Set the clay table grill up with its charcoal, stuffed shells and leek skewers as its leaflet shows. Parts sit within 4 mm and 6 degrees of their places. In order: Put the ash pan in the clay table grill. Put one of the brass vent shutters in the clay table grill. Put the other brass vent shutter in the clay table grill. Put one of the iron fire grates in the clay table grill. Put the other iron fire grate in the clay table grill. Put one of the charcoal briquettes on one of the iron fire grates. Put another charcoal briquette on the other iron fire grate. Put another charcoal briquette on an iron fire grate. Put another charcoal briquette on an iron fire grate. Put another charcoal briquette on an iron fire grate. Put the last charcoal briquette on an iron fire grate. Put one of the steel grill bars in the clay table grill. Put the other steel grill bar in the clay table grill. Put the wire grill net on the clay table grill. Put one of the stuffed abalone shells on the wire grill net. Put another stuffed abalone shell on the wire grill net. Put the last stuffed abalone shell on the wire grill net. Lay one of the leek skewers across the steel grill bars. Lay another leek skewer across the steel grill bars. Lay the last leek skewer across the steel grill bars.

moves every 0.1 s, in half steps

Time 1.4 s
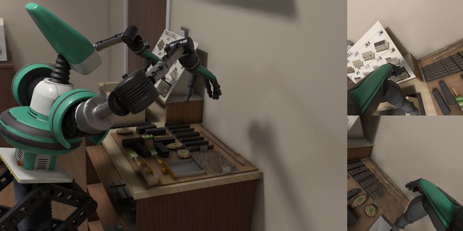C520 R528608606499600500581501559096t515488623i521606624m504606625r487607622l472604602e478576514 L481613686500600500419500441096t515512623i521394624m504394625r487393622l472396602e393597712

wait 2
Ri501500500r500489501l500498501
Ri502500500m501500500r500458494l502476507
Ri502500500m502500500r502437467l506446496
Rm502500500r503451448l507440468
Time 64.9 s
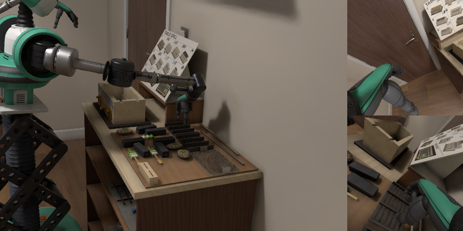C520 R515656679499600499462501592039t515509624i515584626m506544574r490540566l478539560e455592624 L356581820500600500416500446096t515512623i521394624m504394625r487393622l472396602e271568768

R498520501
R497534499
R497544499
R499540498
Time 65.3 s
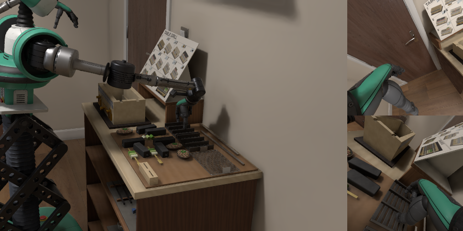C520 R515662679499600499462501592039t515509624i515584626m506544574r490540566l478539560e455595626 L356581820500600500416500446096t515512623i521394624m504394625r487393622l472396602e271568768

R500526500
R500510500
hold
R500500500
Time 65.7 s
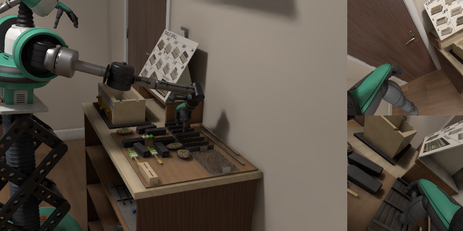C520 R515666679499600499461501592039t515509624i515584626m506544574r490540566l478539560e454596628 L356581821500600500416500446096t515512623i521394624m504394625r487393622l472396602e271568768

hold
hold
hold
Rt500506500i500495500
hold
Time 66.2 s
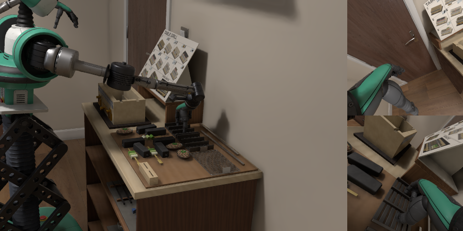C520 R515666679499600499461501592039t515509624i515584626m506544574r490540566l478539560e454596629 L356581821500600500416500446096t515512623i521394624m504394625r487393622l472396602e271568768

Rt500506500i500495500
Rt500504500i500495500
Rt500503500i500495500
Rt500499500i500499500
Rt500508499i500491499m500500499r500500499l501501499
Rt501518497i502482496m500500497r500500497l501501498
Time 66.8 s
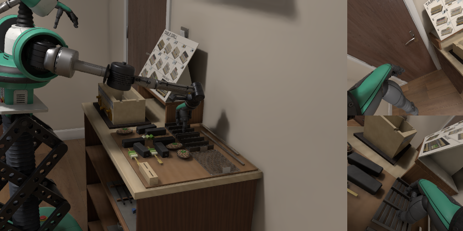C520 R515666679499600499461501592028t515516624i515576626m506544574r490540565l479539559e454596629 L356581821500600500416500446096t515512623i521394624m504394625r487393622l472396602e271568768

Rt502526494i503474493l501500497
Rm500500497r500500497l501500497
R499496498t502527494i503474493m500500497r500500497
R499490498m500500497r500500497l500500498
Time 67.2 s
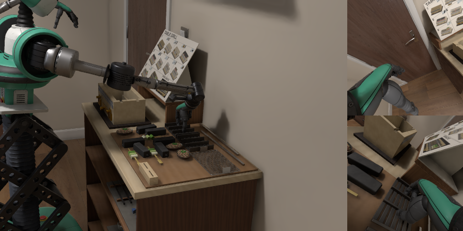C520 R515666679499600499462501592027t515517624i515575625m506544570r490540562l479539556e454596629 L356581821500600500416500446096t515512623i521394624m504394625r487393622l472396602e271568768

R495476493m500500497r500500497l500500498
R484456481m500500497l500500498e504468423
R466436464m500500497r500501497l500501498
R443424450502502499500
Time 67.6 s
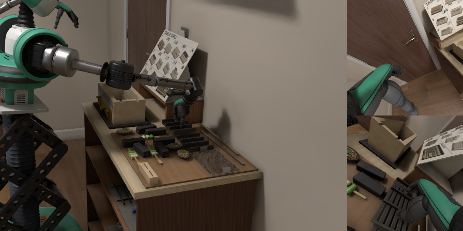C520 R512660675499600498461501592027t515517624i516575625m506544566r490540559l479540553e455592615 L356581821500600500416500446096t515512623i521394624m504394625r487393622l472396602e271568768

R428416445m500500497l500501498
R415412450501500497500
R407410468m500501498r499501499l500501499
R399414495502498499500
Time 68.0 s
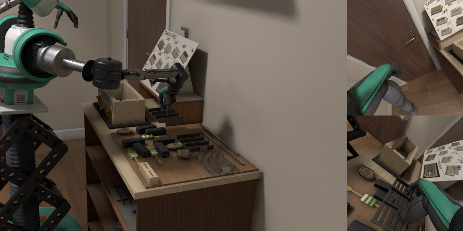C520 R494642665502600499462502592027t515517624i516575625m506545563r490541557l478541551e447584590 L356580820500600500416500446096t515512623i521394624m504394625r487393622l472396602e271568768

R396426520
R393442545502500499500r500502499
R398456567502500499500e494482491
R403470586502500499500
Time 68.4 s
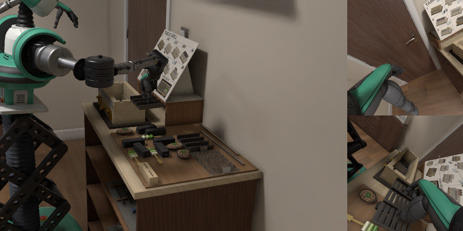C520 R474632675503600499462502592027t515517624i516575625m506545563r490543556l478541551e442581582 L356580820500600500416500446096t515512623i521394624m504394625r487393622l472396602e271568768

R412480598502500499500
R418488606502500499500
R425492610
R431494614501500497500e540494579
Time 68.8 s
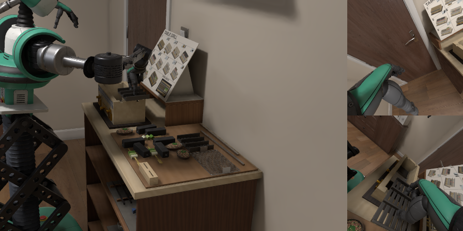C520 R458630696504600500462502592027t515517624i516575625m506545563r490543556l478541551e448580591 L356581821500600500416500446096t515512623i521394624m504394625r487393622l472396602e271568768

R437496616503500497500e538492595
R441496621e534490601
R445496621503500497500e527492610
R448500622e520494615
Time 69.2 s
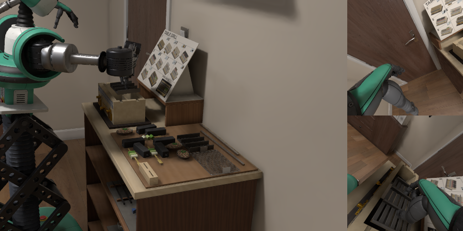C520 R446631720506600500462502592027t515517624i516575625m506545563r490543556l478541551e455578611 L356581821500600500416500446096t515512623i521394624m504394625r487393622l472396602e271567768

R451498621503500497500e511494618
R453498618e501494616
R457496603503500497500e493494602
R466496576e490496577
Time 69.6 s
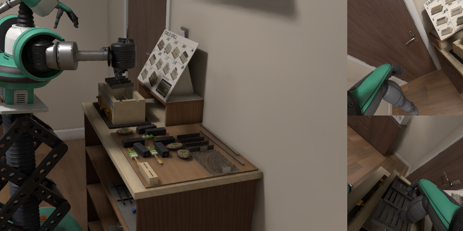C520 R437632742507600501461502592027t515517624i516575625m506545563r490543556l478541551e456577634 L356581821500600500416500446096t515512623i521394624m504394625r487393622l472396602e271568768

R479498545e493498542
R492498518
R500496504
hold
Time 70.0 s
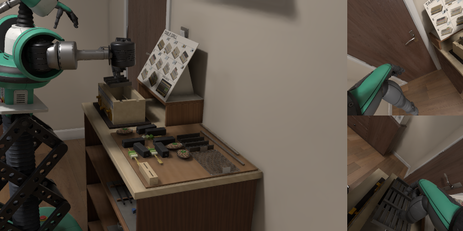C520 R435632746507600501462502592027t515517624i516575625m506545563r490543556l478541551e455577640 L356581821500600500416500446096t515512623i521394624m504394625r487393622l472396602e271568768

hold
R500506500501502497500
R499516498502502495500
R499522498
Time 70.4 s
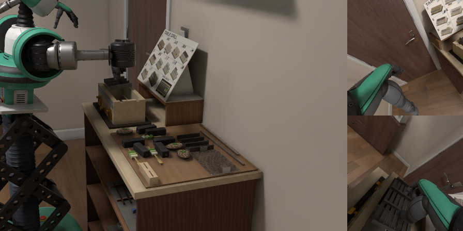C520 R435634746509600502462502593027t515517624i516575625m506545563r490543556l478541551e455578640 L356581821500600500416500446096t515512623i521394624m504394625r487393622l472396602e271568768

R497516499
R496512500
R495510498499500503500
R497508499498500505500
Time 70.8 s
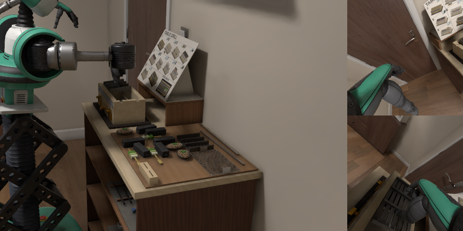C520 R434638746508600502462501593027t515517624i516575625m506545563r490543556l478541551e455580640 L356581821500600500416500446096t515512623i521394624m504394625r487393622l472396602e271568768

R498510501497500508500
R500518504497500508500
R499530507497500508500
R499538507
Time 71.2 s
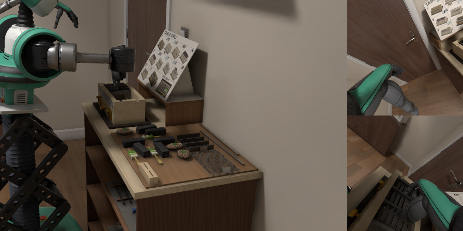C520 R434643747503600499462502593027t515517624i516575625m506545563r490543556l478541551e454583642 L356581821500600500416500446096t515512623i521394624m504394625r487393622l472396602e271568768

R499540507500500504500e496518512
R500540504
R499538503
R497530499
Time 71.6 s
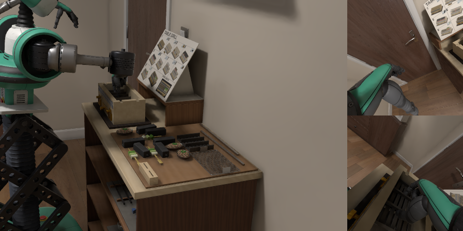C520 R434652748501600499462501593027t515517624i516575625m506545563r490543556l478541551e453587644 L356581821500600500416500446096t515512623i521394624m504394625r487393622l472396602e271568768

R499518498
Rt503527493
R499498498
hold
hold
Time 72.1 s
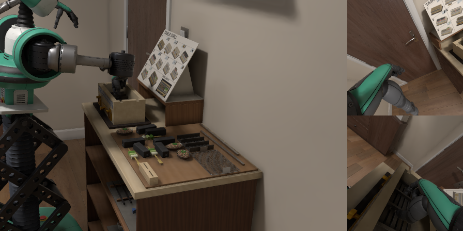C520 R434654747502600499462501593027t516518624i516575625m506545563r490543556l478541551e453589644 L356581821500600500416500446096t515512623i521394624m504394625r487393622l472396602e271568768

hold
R500500500t502514498i501486498
Rt500499500i500499500
Ri500501500
Rt500499500i500501500
Rt500499500i500502500
Rt500498500i500502500
Rt500496500i500504500m500499504r500499504l500499502
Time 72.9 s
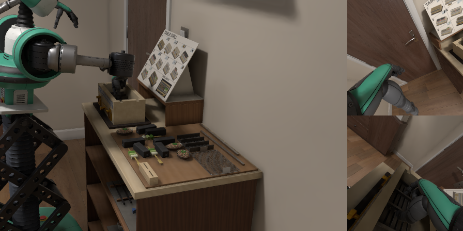C520 R434654747502600500462501593032t516514625i516578626m506545563r490543556l478541551e453589644 L356581821500600500416500446096t515512623i521394624m504394625r487393622l472396602e271568768

Rm500499506l501498505
Rt499499500i499502500m500500506r500498507l500499504
Rm500500506r500500504
R499494498m500500505r500500503l500500502
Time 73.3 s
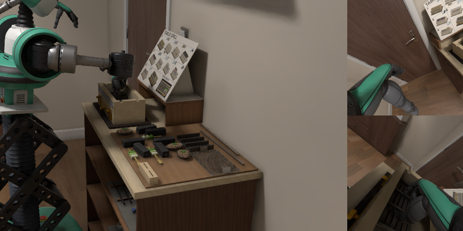C520 R434654747502600500462501593036t515512625i515581626m506544570r490541563l478540556e453589644 L356581821500600500416500446096t515512623i521394624m504394625r487393622l472396602e271568768

R499486498m500499504r500500502
R500466500500502500500m500500502
R502444499498506501500r500500502l500500502
R503422492500516500500r500499501e507450484
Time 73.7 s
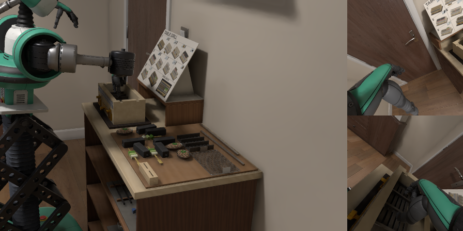C520 R434650747502600499463501593035t515512625i515582626m506543574r490541564l478540557e454586643 L356581821500600500416500446096t515512623i521394624m504394625r487393622l472396602e271568768

R507412480500530500500r500499501
R516416459500546500500l501500501
R525430438498556501500
R538450422500562500500l501499501
